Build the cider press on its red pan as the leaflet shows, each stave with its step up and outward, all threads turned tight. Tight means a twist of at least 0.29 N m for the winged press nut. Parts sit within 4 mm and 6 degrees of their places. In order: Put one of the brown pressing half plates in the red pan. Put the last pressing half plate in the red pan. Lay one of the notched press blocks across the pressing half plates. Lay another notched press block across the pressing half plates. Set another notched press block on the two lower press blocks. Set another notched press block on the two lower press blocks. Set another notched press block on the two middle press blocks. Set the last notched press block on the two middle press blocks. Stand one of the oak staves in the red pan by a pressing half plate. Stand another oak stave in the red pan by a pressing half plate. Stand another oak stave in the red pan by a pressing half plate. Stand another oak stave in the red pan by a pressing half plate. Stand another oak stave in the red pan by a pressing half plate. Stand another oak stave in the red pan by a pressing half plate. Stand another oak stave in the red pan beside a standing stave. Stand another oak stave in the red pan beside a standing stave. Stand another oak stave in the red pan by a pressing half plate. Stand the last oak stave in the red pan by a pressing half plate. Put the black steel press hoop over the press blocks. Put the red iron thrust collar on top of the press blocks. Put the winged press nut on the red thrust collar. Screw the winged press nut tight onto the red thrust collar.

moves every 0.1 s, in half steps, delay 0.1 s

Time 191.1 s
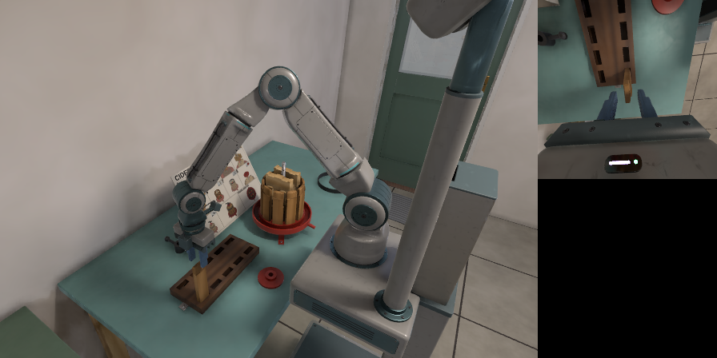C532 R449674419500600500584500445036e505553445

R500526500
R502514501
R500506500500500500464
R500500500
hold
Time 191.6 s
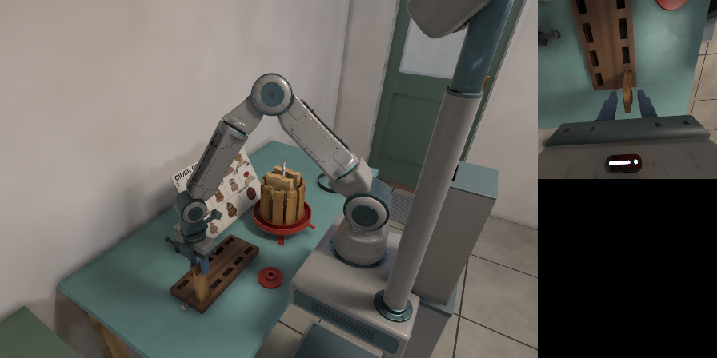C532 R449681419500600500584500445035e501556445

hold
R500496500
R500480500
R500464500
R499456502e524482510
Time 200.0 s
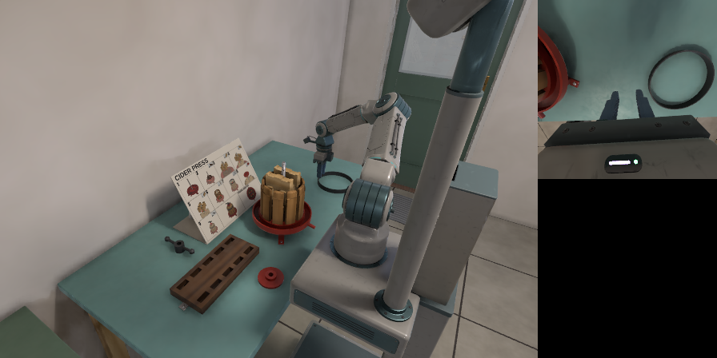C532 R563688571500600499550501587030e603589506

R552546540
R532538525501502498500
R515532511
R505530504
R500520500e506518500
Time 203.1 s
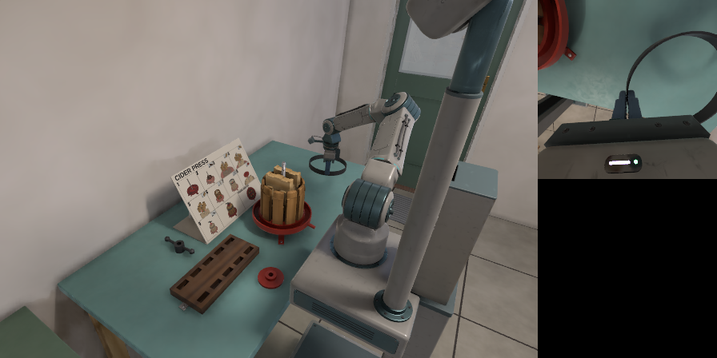C532 R569682568500600500515500599003e608586501

R470406450500452500500e509440459
R470406450500450500500e507442458
R468408448502450501500e508446456
R467408445502450501500e506450456
R466410443500448500500e505454458
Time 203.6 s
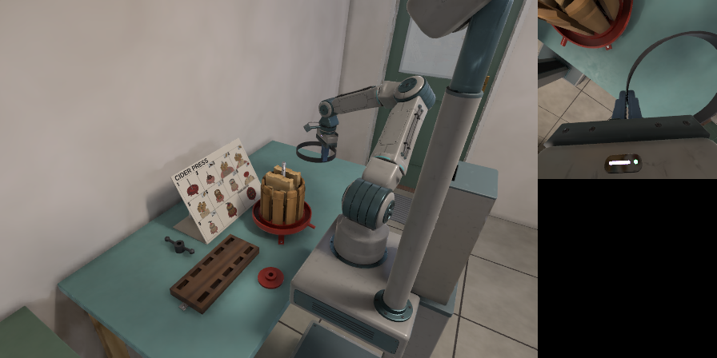C532 R562660555500600500474500597003e611570490

R464414442500444500500e505458458
R461420437501442503500e505464458
R457428430501440503500e506468460
R451444422502438501500e508476467
R447466416500438500500
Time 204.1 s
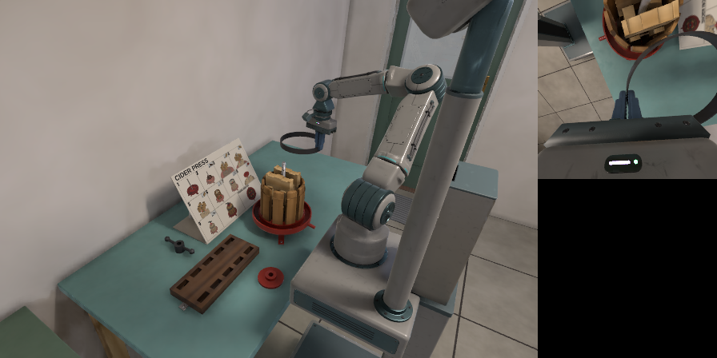C532 R550637536500600500425500566003e613559479

R449502415499444502500
R452534420499452502500
R463560438499466502500
R472572455499478504500
R484564476
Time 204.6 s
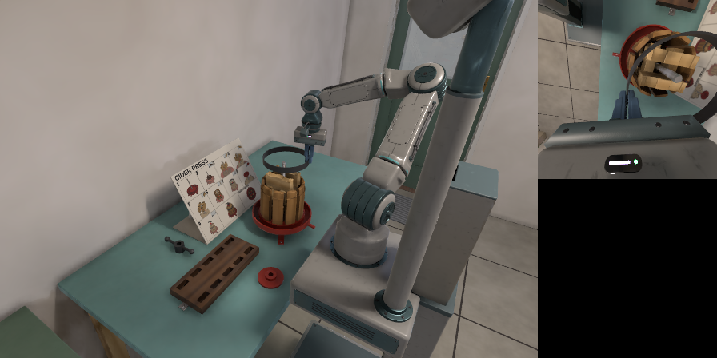C532 R539644516501600500404501529003e612558477

R493546489
R499534497501500503500e503518516
R498530499
R500528500
R500524500
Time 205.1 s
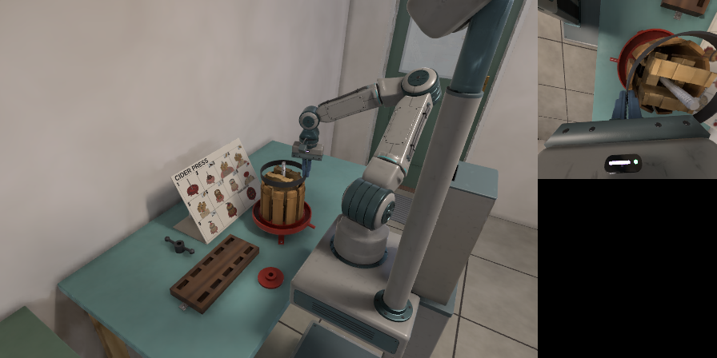C532 R537657514500600500403500526003e612562483

R498512499
hold
R500498500
hold
hold
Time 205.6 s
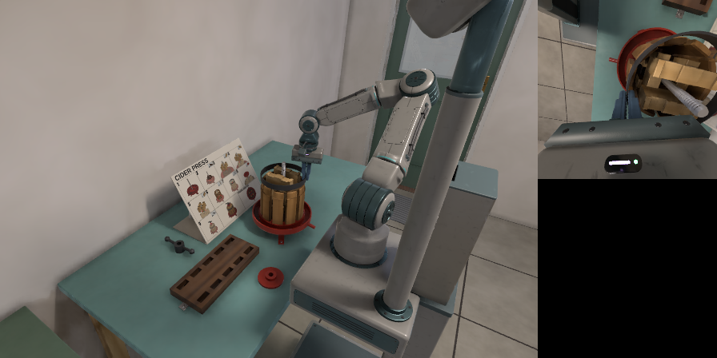C532 R537659514500600500403500526003e611563485

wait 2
R499506497501500504500
R499512497503500505500
R501516498502500501500
R501514498
R501514498499500497500
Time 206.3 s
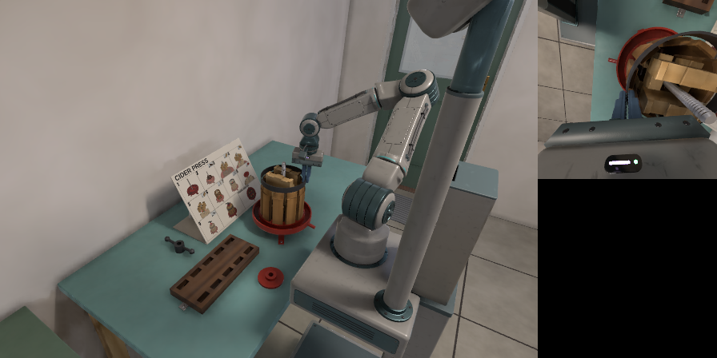C532 R538662514500600501403499526003e611564485

R501512498499500496500
hold
hold
R500498500
R500500500500500500511
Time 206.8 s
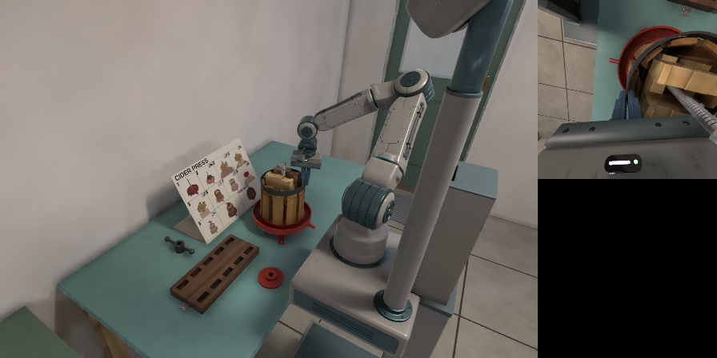C532 R538664514503600500403503526003e609564487

hold
R500500500
hold
hold
hold
R500484500
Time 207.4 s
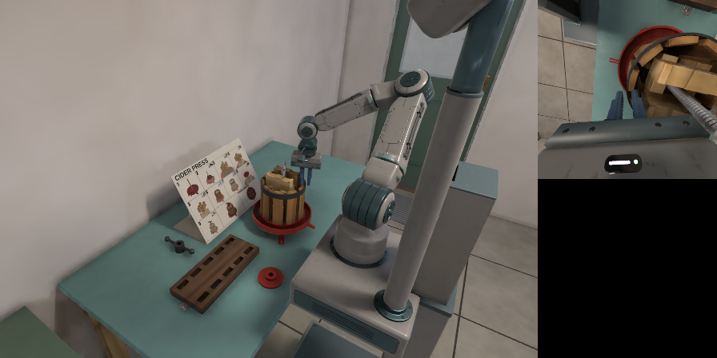C532 R538665514503600500404503526014e609565487

R500464500
R500438500e508480473
R498420499e510476468
R500412500
R500416500
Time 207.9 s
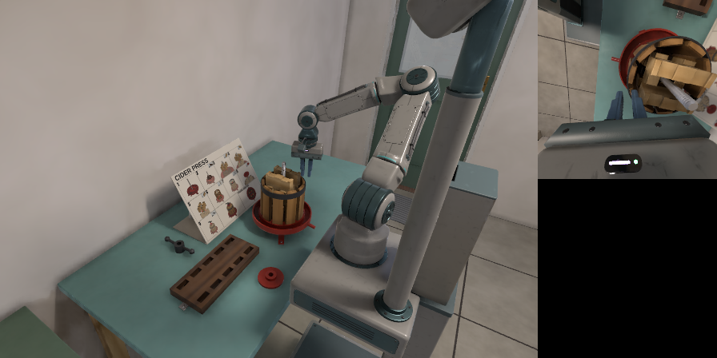C532 R537652514503600500403503526014e610560482

R500436500
R500460500
R499482502
hold
R500500500
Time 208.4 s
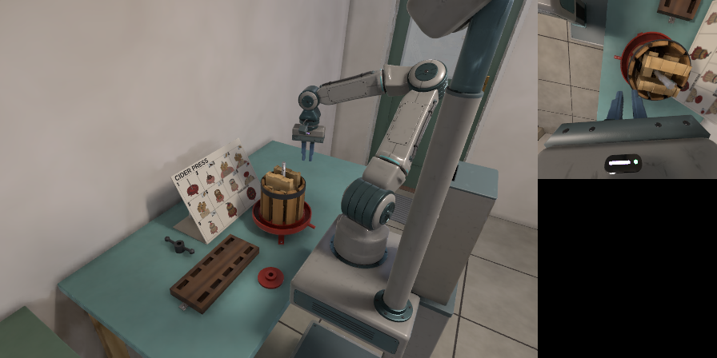C532 R537638514503600500403503526014e611555475

hold
B499500501
B493500510
B483500522
B478499528
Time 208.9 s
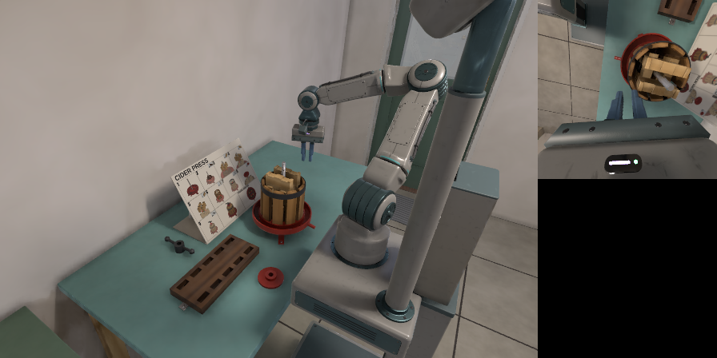C532 R537638512503600500403503524014e611555475

B484500519
hold
hold
hold
hold
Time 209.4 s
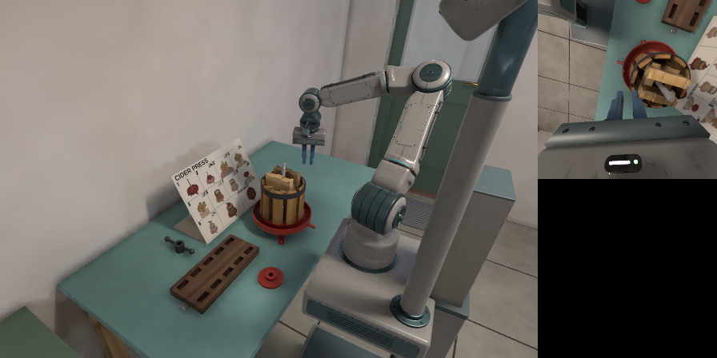C532 R537638507503600500402503520014e614555474

hold
hold
R495508488 B500500500
R490516474
R478534457500498500500
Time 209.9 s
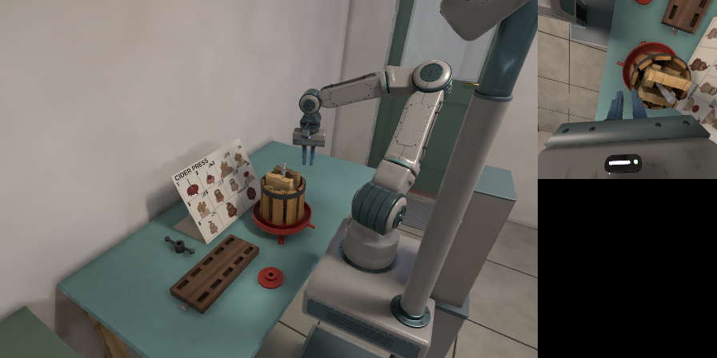C532 R537639506503600500402503520014e613555474

R470550442
R463560432500498500500
R462564429499498502540
R459566430499496502540
R459566432500496500540e432504535
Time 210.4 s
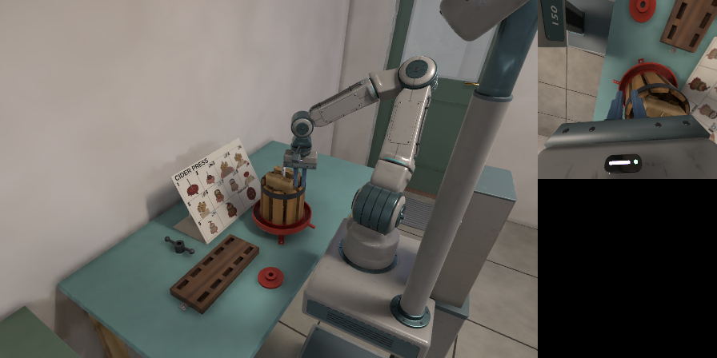C532 R528654489503600500402503518028e605554477

R455566431500498500522e423508538
R452568432499498502500e412512539
R452568434499496502500e402518538
R451566436499496502500e396526536
R451566436499496502500e390534534
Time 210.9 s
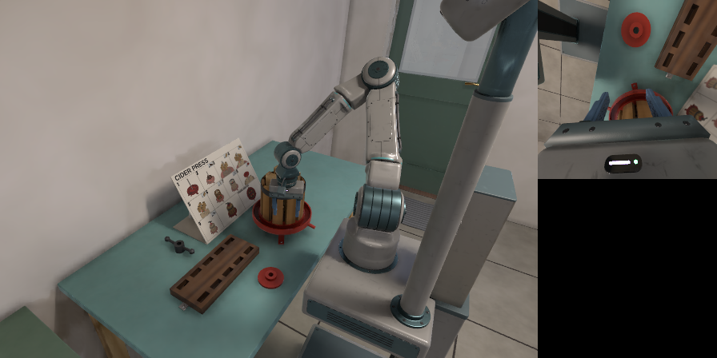C532 R515672471502600500401502515066e582556487

R453566437499494502500e388542529
R457568436499492502500e388552523
R462570433499490502500e391556518
R476570431499490502500e397560513
R490566434499490502500e409562509
